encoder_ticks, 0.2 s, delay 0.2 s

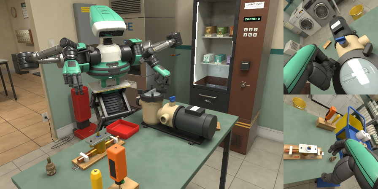R joints 110 78 -85 119 -106 81 -131, 477 -311 293, 0 -1 -100, 99 -15 0, 59, tips 15 10 124, 24 84 126, 6 84 125, -10 40 66, -22 39 60. L joints 120 47 -110 121 67 -88 103, 475 159 211, -1 0 -100, -87 -49 1, 0, tips 21 -44 80, 18 -44 123, 6 -44 74, -10 -40 66, -22 -38 60. Torso joints 273. Base. Camera 1406 -462 573, -84 43 -33, 47 88 -4
3302,2939,1076,3405,838,2974,559,59,15,10,124,24,84,126,6,84,125,-10,40,66,-22,39,60,3415,2583,794,3427,2816,1050,3221,0,21,-44,80,18,-44,123,6,-44,74,-10,-40,66,-22,-38,60,273,0,0,2048

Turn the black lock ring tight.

3303,2940,1076,3405,838,2974,559,60,15,10,124,24,84,126,6,84,125,-10,40,66,-21,39,59,3384,2429,808,3265,2835,1071,3221,0,22,-44,80,17,-50,126,6,-44,74,-10,-40,66,-22,-38,60,272,0,0,2048
